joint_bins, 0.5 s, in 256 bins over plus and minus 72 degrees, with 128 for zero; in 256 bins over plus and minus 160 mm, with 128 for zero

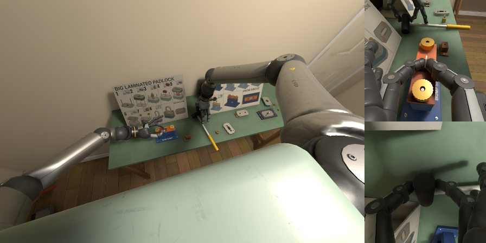R joints 82 39 -115 77 -54 3 -60, 573 -282 893, 3 8 -100, -99 -16 -4, 28, tips 0 -25 145, 23 81 144, 0 21 147, -23 81 144. L joints 39 41 -72 88 -30 26 119, 482 -5 953, 3 -94 -34, -100 -2 -4, 0, tips 0 8 144, 23 -76 146, 0 -5 146, -23 -78 145. Torso joints 890. Base. Head -16 58. Camera 122 -19 1601, 50 -15 -85, -28 -96 0

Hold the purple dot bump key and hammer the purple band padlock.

125 123 127 119 126 131 128 26 128 128 128 128 128 128 128 128 128 128 128 128 128 128 128 128 128 128 128 0 128 127 127 128 128 127 128 129 127 128 128 128 128 128 128 128 128 128
